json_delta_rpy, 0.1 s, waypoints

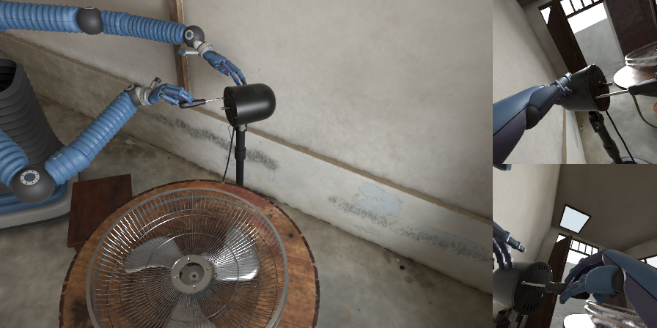R 899 -436 838, 85 -45 -28, 3 -49 87, 18, tips 14 25 145, 23 56 142, 6 61 142, -9 36 58. L 1038 -350 819, 4 -54 -84, -68 60 -41, 6, tips 62 -120 84, 26 -136 133, 1 -146 137, -19 -135 133. Camera 765 -1476 1616, 23 65 -73, 96 -29 5

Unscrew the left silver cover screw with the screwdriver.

{"right": {"position": {"x": 2.0, "y": 1.1, "z": -1.0}, "rotation": {"roll": -5.4, "pitch": -0.5, "yaw": 0.4}, "grip": 0.03, "thumb": {"thumb_x": 1.4, "thumb_y": 16.1, "thumb_z": -1.0}, "index": {"index_x": -1.2, "index_y": -5.7, "index_z": -2.8}, "middle": {"middle_x": 0.0, "middle_y": -9.7, "middle_z": -3.8}, "ring": {"ring_x": 0.0, "ring_y": 0.1, "ring_z": 0.0}}, "left": {"position": {"x": -0.5, "y": 0.1, "z": 0.2}, "thumb": {"thumb_x": -0.4, "thumb_y": -0.7, "thumb_z": -0.1}, "index": {"index_x": -0.2, "index_y": 0.3, "index_z": -0.2}, "middle": {"middle_x": -0.1, "middle_y": 0.0, "middle_z": 0.1}, "ring": {"ring_x": 0.9, "ring_y": 0.7, "ring_z": 0.9}}}
